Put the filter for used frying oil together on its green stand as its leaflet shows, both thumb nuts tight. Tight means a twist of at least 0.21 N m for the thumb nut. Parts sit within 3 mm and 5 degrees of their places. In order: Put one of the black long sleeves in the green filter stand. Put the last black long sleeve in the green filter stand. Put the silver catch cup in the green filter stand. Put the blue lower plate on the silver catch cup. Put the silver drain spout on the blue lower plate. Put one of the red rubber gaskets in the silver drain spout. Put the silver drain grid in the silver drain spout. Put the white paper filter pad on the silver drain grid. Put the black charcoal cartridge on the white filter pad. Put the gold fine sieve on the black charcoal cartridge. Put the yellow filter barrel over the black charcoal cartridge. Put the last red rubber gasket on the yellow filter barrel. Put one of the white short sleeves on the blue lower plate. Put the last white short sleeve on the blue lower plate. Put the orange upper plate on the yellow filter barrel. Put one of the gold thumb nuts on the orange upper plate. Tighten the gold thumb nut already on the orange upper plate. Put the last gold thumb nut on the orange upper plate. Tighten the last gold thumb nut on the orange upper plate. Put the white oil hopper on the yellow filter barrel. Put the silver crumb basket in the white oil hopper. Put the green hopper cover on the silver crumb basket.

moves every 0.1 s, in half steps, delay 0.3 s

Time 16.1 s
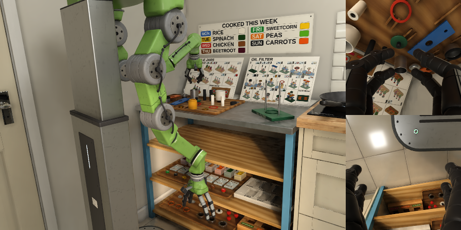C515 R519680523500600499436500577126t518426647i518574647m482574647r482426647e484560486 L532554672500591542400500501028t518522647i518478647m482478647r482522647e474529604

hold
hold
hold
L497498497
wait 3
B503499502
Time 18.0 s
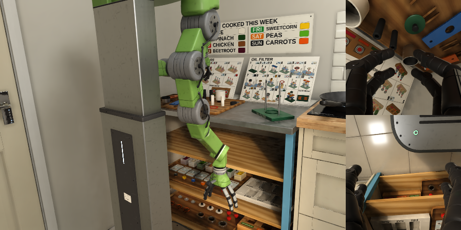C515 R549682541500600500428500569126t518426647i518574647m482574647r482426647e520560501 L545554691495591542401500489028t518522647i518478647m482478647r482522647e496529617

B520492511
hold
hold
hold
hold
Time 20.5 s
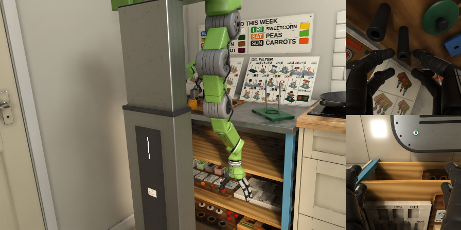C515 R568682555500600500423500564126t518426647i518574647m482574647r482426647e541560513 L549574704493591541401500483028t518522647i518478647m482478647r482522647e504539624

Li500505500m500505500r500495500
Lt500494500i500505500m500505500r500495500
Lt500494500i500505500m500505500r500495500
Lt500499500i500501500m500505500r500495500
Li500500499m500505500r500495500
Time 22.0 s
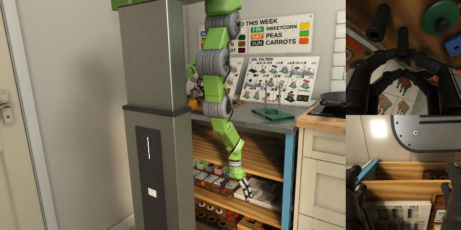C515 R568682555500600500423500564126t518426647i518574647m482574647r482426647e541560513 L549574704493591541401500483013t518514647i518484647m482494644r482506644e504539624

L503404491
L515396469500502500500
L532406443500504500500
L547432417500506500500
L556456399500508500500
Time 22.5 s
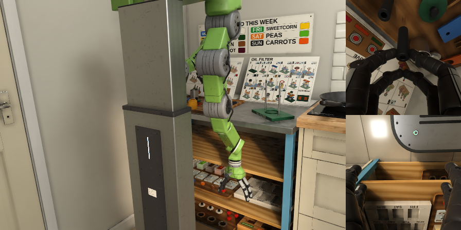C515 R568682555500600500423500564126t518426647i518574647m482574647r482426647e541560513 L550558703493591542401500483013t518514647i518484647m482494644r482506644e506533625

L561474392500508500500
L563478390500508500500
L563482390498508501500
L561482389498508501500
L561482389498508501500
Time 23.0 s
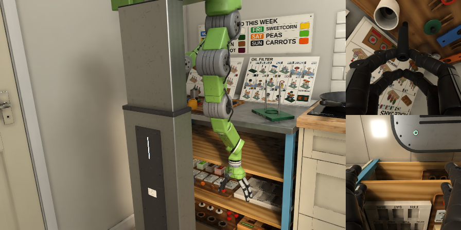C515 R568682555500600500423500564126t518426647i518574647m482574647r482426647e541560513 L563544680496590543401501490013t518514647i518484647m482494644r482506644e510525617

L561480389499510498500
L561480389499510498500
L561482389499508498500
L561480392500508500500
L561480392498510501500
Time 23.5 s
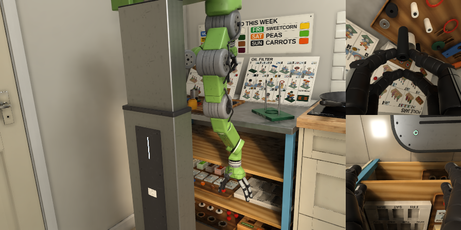C515 R568682555500600500423500564126t518426647i518574647m482574647r482426647e541560513 L578539655499590543400500497013t518514647i518484647m482494644r482506644e515519605

L559480393497510499500
L559480393499508498500
L559482393499508498500e544470455
L560480390499510498500
L558480391499510498500
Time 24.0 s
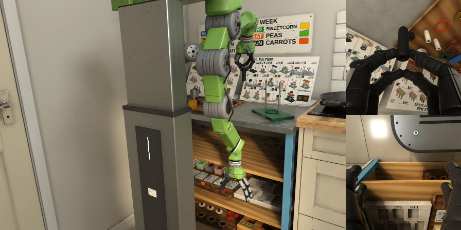C515 R568682555500600500423500564126t518426647i518574647m482574647r482426647e541560513 L596534624502590543400500505013t518514647i518484647m482494644r482506644e523509594

L559478393501510497500e550464449
L559480393501510497500e553466446
L557480396499508498500e552464447
L548484412498508497500e542464454
L536486434498506497500e532476465
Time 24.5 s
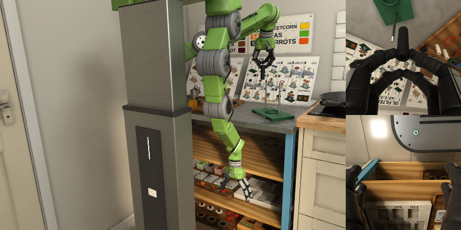C515 R568682555500600500423500564126t518426647i518574647m482574647r482426647e541560513 L611530599505590543401499512013t518514647i518484647m482494644r482506644e536499581

L524490456e523486476
L515492471499504498500e515490483
L507496486e506496491
Le501500497
hold
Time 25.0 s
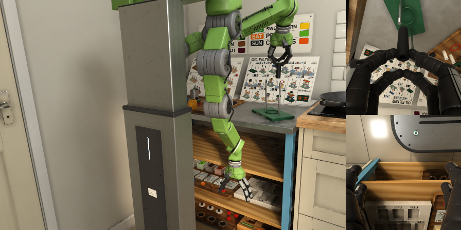C515 R568682555500600500423500563126t518426647i518574647m482574647r482426647e541560513 L624526577507590543401500517013t518514647i518484647m482494644r482506644e547491571

hold
hold
hold
L496498500
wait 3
L497502502
L497508502
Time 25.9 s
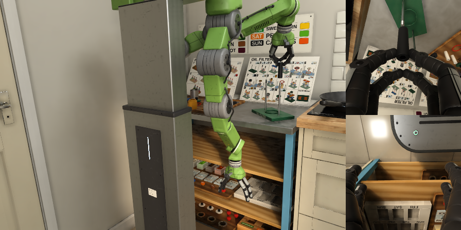C515 R568682555500600500423500564126t518426647i518574647m482574647r482426647e541560513 L624526576508590543402500518013t518514647i518484647m482494644r482506644e547490570

L498510501
L498510501502500499500
L498510501
L497512499
L497510499
L497508499
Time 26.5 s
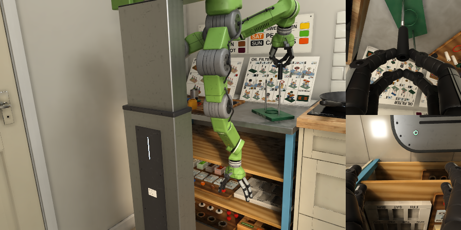C515 R568682555500600500423500564126t518426647i518574647m482574647r482426647e541560513 L625528577508590543402500518013t518514647i518484647m482494644r482506644e548492570

L497508499
L497508499
L496510500
L496508500
hold
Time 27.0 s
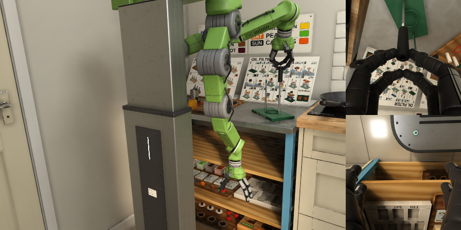C515 R568682555500600500423500564126t518426647i518574647m482574647r482426647e541560513 L625531577508590543402500518013t518514647i518484647m482494644r482506644e547494570

L497500499
hold
hold
L497520499
L496544500
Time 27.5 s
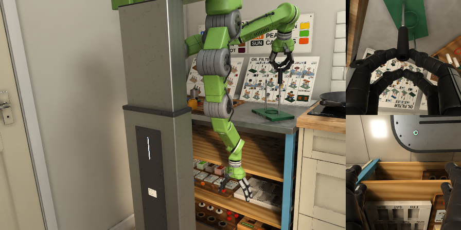C515 R568682555500600500423500564126t518426647i518574647m482574647r482426647e541560513 L625533577508590543402500518013t518514647i518484647m482494644r482506644e547495570

L496562500
L497566499
L497570499
L497570499
L497568499
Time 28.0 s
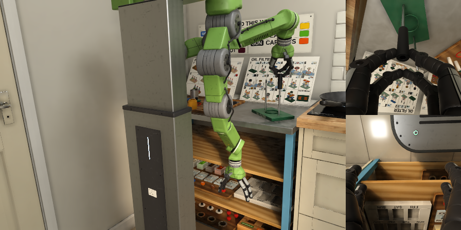C515 R568682555500600500423500564126t518426647i518574647m482574647r482426647e541560513 L625541577508590543402500518013t518514647i518484647m482494644r482506644e547500570

L496568500
L496570500
L497566499
L497552499e498528501
L497534499e498520501
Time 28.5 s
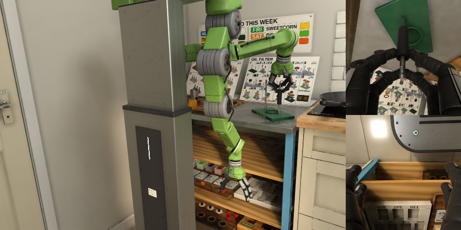C515 R568682555500600500423500564126t518426647i518574647m482574647r482426647e541560513 L625559577508590543402500518013t518513647i518484647m482494644r482506644e546510570

L497518499e498510501
Le498502501
hold
hold
Lt500490496i499514495m500506497r500494497
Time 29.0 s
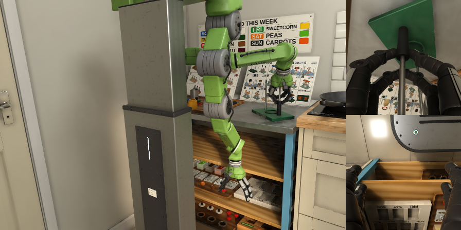C515 R568682555500600500423500564126t518426647i518574647m482574647r482426647e541560513 L625571577508590543402500518013t518513647i518484647m482494644r482506644e545516570

Lt500497499i500505499m500502499r500498499
Lt500501500i500499500m500499500r500501500
Lt500501500i500499500m500499500r500501500
Lt500502500i500498500m500498500r500502500
Lt500502500i500498500m500498500r500502500
Lt500505500i500495500m500493501r500507501
Lt500506500i500495500m500489502r500511502
Lt500504499i500497499m500489502r500511502
Li500500499
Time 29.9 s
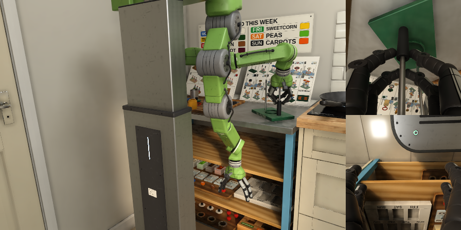C515 R568682555500600500423500564126t518426647i518574647m482574647r482426647e541560513 L625572577508590543402500518019t518516647i518481647m482492644r482508644e545516570

Lm500496501r500505501
Lm500498501
L497494499
L496474500m500499500
L496450500
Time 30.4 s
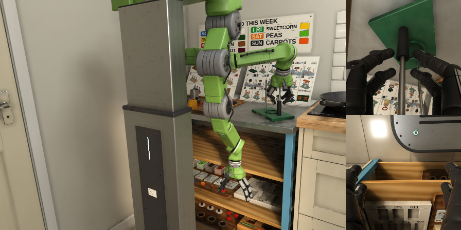C515 R568682555500600500423500564126t518426647i518574647m482574647r482426647e541560513 L625572577508590543402500518028t518522646i518478646m482480646r482521646e545516570

L497420499
L496396500
L493384507500502500500
L485392521501504502500e498458508
L466430558501510502500e476506530
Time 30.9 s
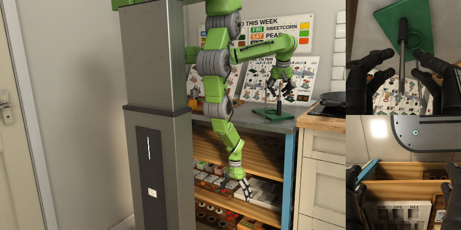C515 R568682555500600500423500564126t518426647i518574647m482574647r482426647e541560513 L625559577509590543402501518028t518522646i518478646m482478647r482522646e545513570

L447472594501518502500e451550553
Re499500498 L436498615499522503500e440572562
L434502619499522503500
L436508618501522502500
L436512615501522502500
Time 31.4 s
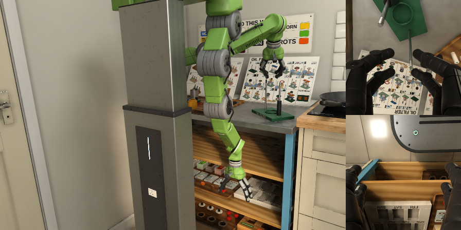C515 R568682555500600500423500564126t518426647i518574647m482574647r482426647e541560513 L619542587512590542404501526028t518522646i518478646m482478646r482522646e540510576

L437516612501522502500
L437522612501524502500
L438528614501524502500
L439530611501522502500
L439532611501522502500
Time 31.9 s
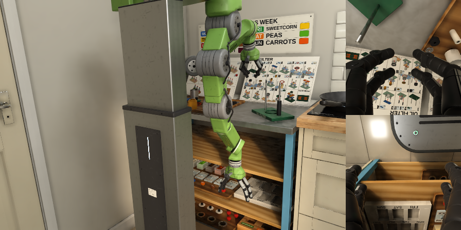C515 R568682555500600500423500564126t518426647i518574647m482574647r482426647e541560513 L602544619522590538412501548028t518522646i518478646m482478646r482522646e524526591

L437532610501522502500
L439530608501522502500
L441530607501522502500
L439530608500522500500
L439530608500524500500
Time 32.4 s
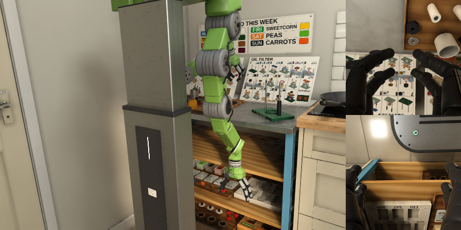C515 R568682555500600500423500564126t518426647i518574647m482574647r482426647e541560513 L588551646528590533423501564028t518522646i518478646m482478646r482522646e511538603

L440530610501524502500
L441530607503522501500
L444528601502520499500
L451524589502518499500
L461516565501514502500
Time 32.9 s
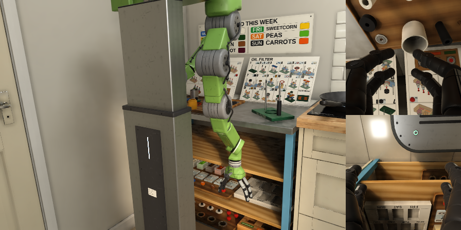C515 R568682555500600500423500564126t518426647i518574647m482574647r482426647e541560513 L572560677534591525440500580028t518522646i518478646m482478646r482522646e503543615

L476510540501508502500
L489504516503504501500
hold
hold
L501498497500500500500
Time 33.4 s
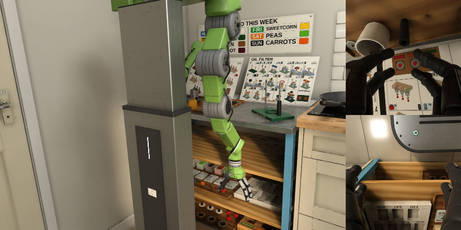C515 R568682555500600500423500564126t518426647i518574647m482574647r482426647e541560513 L562566695537591520450501587028t518522646i518478646m482478646r482522646e499543625

hold
hold
hold
hold
hold
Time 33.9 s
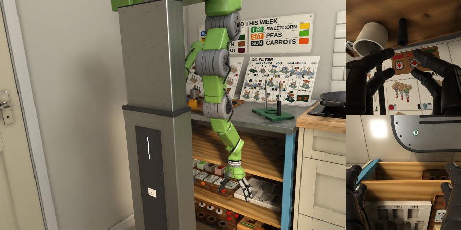C515 R568682555500600500423500564126t518426647i518574647m482574647r482426647e541560513 L562566695537591521451500587028t518522646i518478646m482478646r482522646e499543626

L500498496
hold
L501498497
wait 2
L502518499
L502536499
L502544499
L499536498
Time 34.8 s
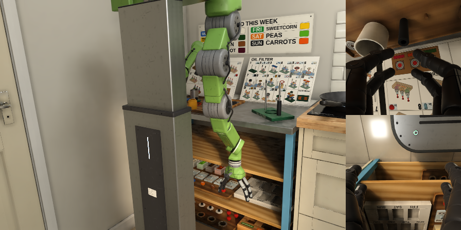C515 R568682555500600500423500564126t518426647i518574647m482574647r482426647e541560513 L563566695537591521451500587028t518522646i518478646m482478646r482522646e499543625

L499520498
hold
hold
Lt500498500i500502500m500503500r500497500
Lt500496500i500504500m500505500r500495500
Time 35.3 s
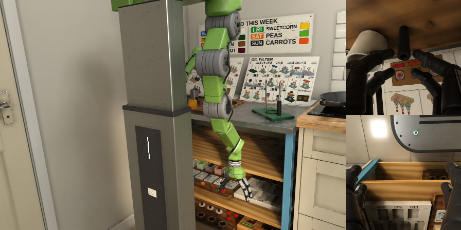C515 R568682555500600500423500564126t518426647i518574647m482574647r482426647e541560513 L563574695537591521451500587028t518522646i518478646m482478646r482522646e498546624

Lt500496500i500504500
Lt500496500i500504500m500505500r500495500
Lt500496500i500504500m500505500r500495500
Lt500496500i500504500m500505500r500495500
Lt500496500i500505500m500505500r500495500
Lt500498499i500504499m500503499r500497499
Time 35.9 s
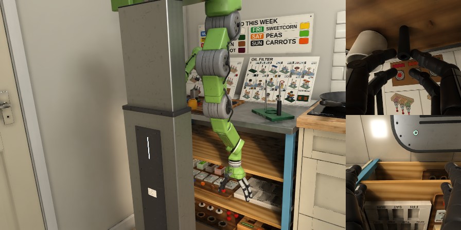C515 R568682555500600500423500564126t518426647i518574647m482574647r482426647e541560513 L563574695537591521451500587019t518517646i518482646m482483647r482517646e498547624

Lt500494497i500510496m500508496r500492496
Lt500490495i500516493m500513493r500487493
Lt500489495i500516493m500512494r500488494
Lt500489496i500516493m500509496r500491496
hold
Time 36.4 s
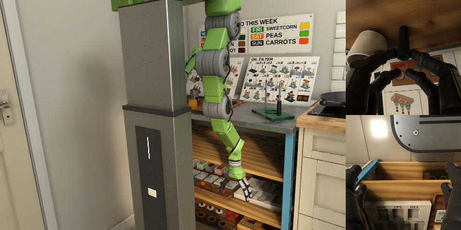C515 R568682555500600500423500564126t518426647i518574647m482574647r482426647e541560513 L563574695537591521451500587015t518515646i518484647m482490645r482510645e498547624

hold
L499474498
L499448498
L502416496
L505398490
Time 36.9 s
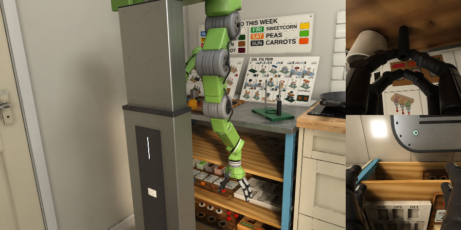C515 R568682555500600500423500564126t518426647i518574647m482574647r482426647e541560513 L563574695537591521451500587013t518514646i518485646m482494643r482506643e498547624

L519392466500506500500
Re500498500 L536402441500512500500e532466505
L554426415500516500500
L564450399497520499500
L568466392497522499500
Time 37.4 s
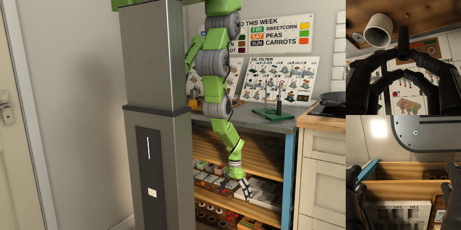C515 R568682555500600500423500564126t518426647i518574647m482574647r482426647e541560513 L565554692537590521452500588013t518514646i518485646m482494643r482506643e501537626

L568468392498522501500
L569470389498522501500
L567470390499522498500
L568470392499520498500
L566468393499520498500
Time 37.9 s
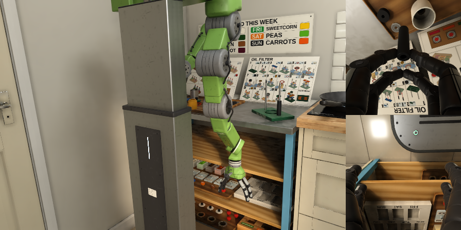C515 R568682555500600500423500564126t518426647i518574647m482574647r482426647e541560513 L579541670540590515465500594013t518514646i518485646m482494643r482506643e509532620

L568470392499522498500
L566470393499522498500
L566470393497522499500
L566468393499520498500
L566468393499520498500
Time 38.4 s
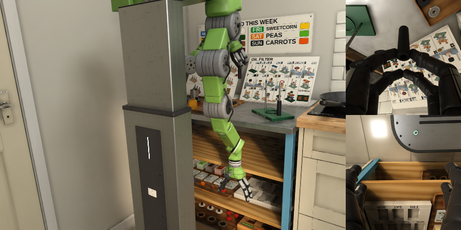C515 R568682555500600500423500564126t518426647i518574647m482574647r482426647e541560513 L599533639542590506485500599013t518514646i518485646m482494643r482506643e519526611

L564472397499520498500
L551494417499518498500
L534516442498514497500
L515518471
L501508494
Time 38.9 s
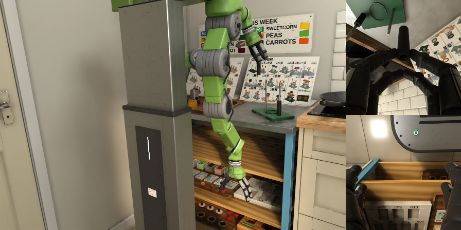C515 R568682555500600500423500564126t518426647i518574647m482574647r482426647e541560513 L617526611542591498503501600013t518514646i518485646m482494643r482506643e531517601

hold
hold
L497498499
hold
hold
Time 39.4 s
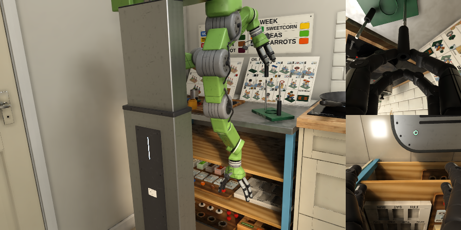C515 R568682555500600500423500563126t518426647i518574647m482574647r482426647e541560513 L622528604543590495509501600013t518514646i518485646m482494643r482506643e534518598

L496498500
hold
hold
hold
hold
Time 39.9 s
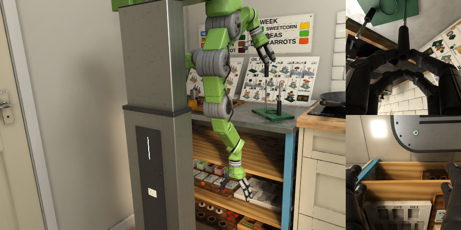C515 R568682555500600500423500564126t518426647i518574647m482574647r482426647e541560513 L622528604543590495509502600013t518514646i518485646m482494643r482506643e534518598

L497504499503500501500
L497508499
L496510498502500499500
L497508499502500499500
L496508500
L496506500
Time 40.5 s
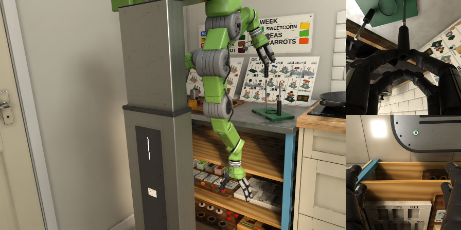C515 R568682555500600500423500564126t518426647i518574647m482574647r482426647e541560513 L622529604543590495510500600013t518514646i518485646m482494643r482506643e533518598

L497508499
L497508499
L497506499
hold
hold
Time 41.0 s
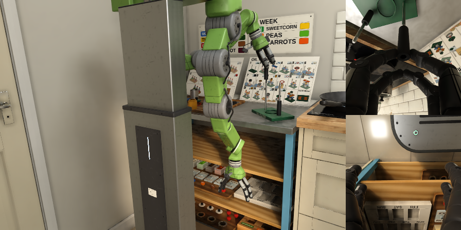C515 R568682555500600500423500564126t518426647i518574647m482574647r482426647e541560513 L622531604543590496509500600013t518514646i518485646m482494643r482506643e533520598

hold
Re507490510 L497522499
L497546499
L496562500
L496568500
